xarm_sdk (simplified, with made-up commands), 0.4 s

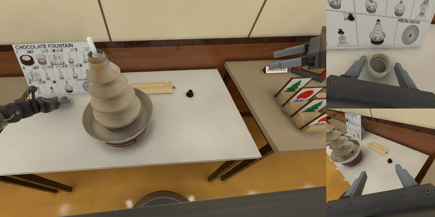R 491 -410 390, 55 61 -57, 74 -67 0, 73. L 722 535 39, 78 -26 -57, -31 -95 0, 73. Base. Camera 126 -7 641, 62 -6 -78, -9 -100 0
right.set_servo_cartesian([491.4, -409.6, 390.2, 179.9, -55.0, 48.2])
right.set_gripper_position(562)
left.set_servo_cartesian([721.6, 534.7, 39.4, -179.9, -55.2, -18.3])
left.set_gripper_position(563)
base.move(0.0, 0.0, 0.0)

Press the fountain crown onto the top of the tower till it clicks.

right.set_servo_cartesian([491.0, -409.6, 390.4, 179.9, -55.0, 48.2])
left.set_servo_cartesian([728.5, 532.3, 24.1, -179.7, -55.2, -18.3])
base.move(-0.1, 0.0, 0.0)
